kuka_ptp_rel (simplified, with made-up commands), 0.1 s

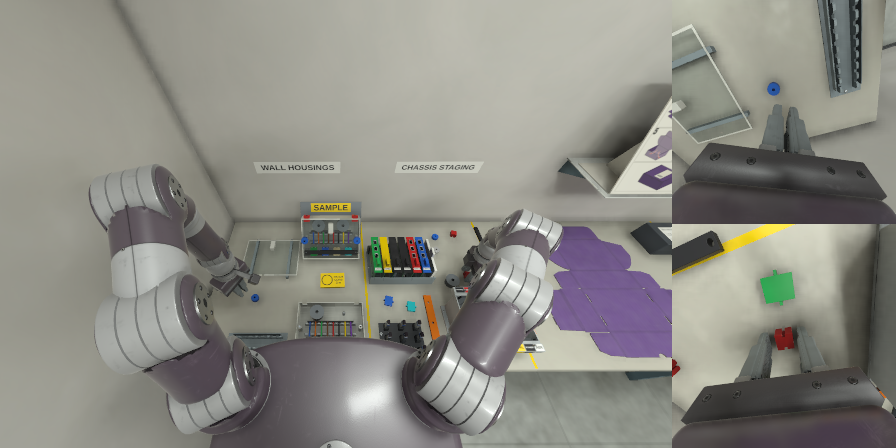R joints 39 66 17 65 -1 33 -122, 435 -495 18, 0 -1 -100, -99 12 0, 37. L joints 22 19 40 110 0 11 39, 329 297 119, -1 0 -100, -88 48 1, 9. Torso joints 796. Base. Head 0 52. Camera 19 -2 846, 62 0 -78, 0 -100 0

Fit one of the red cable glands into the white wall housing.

R: PTP_REL {A1 0.02, A2 0.20, A3 -0.12, A4 -0.22, A5 -0.01, A6 0.20, A7 -0.02}
L: PTP_REL {A1 -0.03, A2 0.02, A3 -0.01, A4 -0.02, A5 -0.03, A6 0.03, A7 0.06}
L: GRIP(9.5)
